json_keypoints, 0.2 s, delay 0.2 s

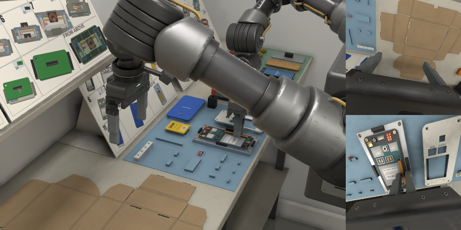R 404 -254 29, 0 0 -100, 3 -100 0, 12. L 538 147 215, 0 0 -100, 0 100 0, 110. Base. Camera 17 1048 823, 36 -79 -49, -90 -43 4
{"right": {"points": [404.0, -254.7, 149.2, 403.2, -238.6, 29.2, 404.2, -270.3, 29.1]}, "left": {"points": [537.6, 146.6, 334.7, 537.6, 211.5, 214.7, 537.6, 81.5, 214.7]}, "base": [0.0, 0.0, 0.000]}

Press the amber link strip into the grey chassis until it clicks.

{"right": {"points": [408.6, -254.4, 153.3, 407.9, -238.3, 33.3, 408.9, -270.0, 33.2]}, "left": {"points": [537.5, 146.6, 334.8, 537.5, 211.6, 214.8, 537.5, 81.6, 214.8]}}
